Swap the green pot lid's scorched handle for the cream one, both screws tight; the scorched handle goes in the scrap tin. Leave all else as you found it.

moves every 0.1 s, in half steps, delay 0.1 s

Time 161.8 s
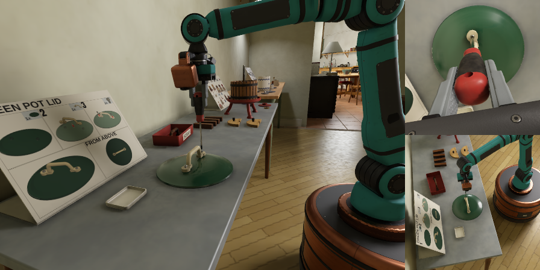C516 R498529436500600500595500470031

R500502500500386500500
R500510500500422500500
R502520500500472500500
R503518499500536500500
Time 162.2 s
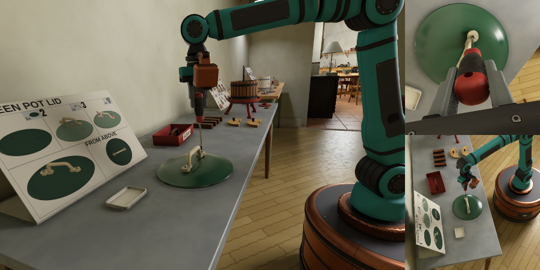C516 R497530436500600500595500532031

R503510499500586500500
R502508500500614500500
R502508500500624500500
R504508502500624500500
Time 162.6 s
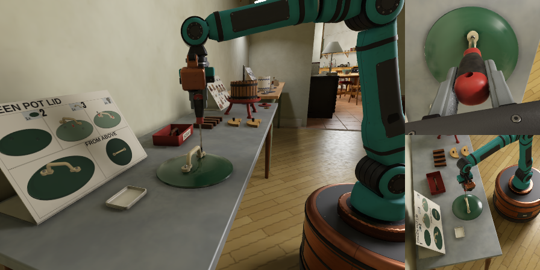C516 R497531436500600500598500479031

R504508501500624500500
R503508501500624500500
R503508500500624500500
R503508500501624498500
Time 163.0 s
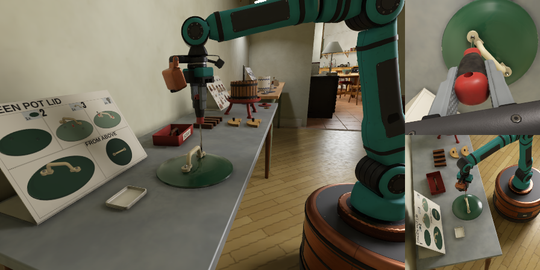C516 R498531436500600500552500415031

R503508499500626500500
R502508499502626500500
R502508498502624500500
R502508498502624500500
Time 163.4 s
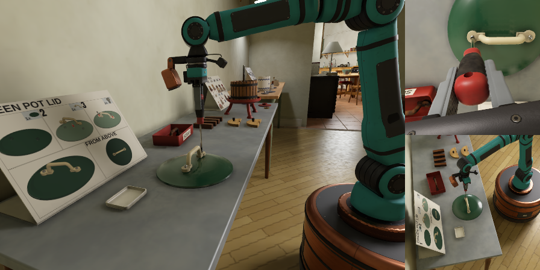C516 R498531436500600500465500406031

R502508499500624500500
R502508499500624500500
R503508500500624500500
R501508498501624498500
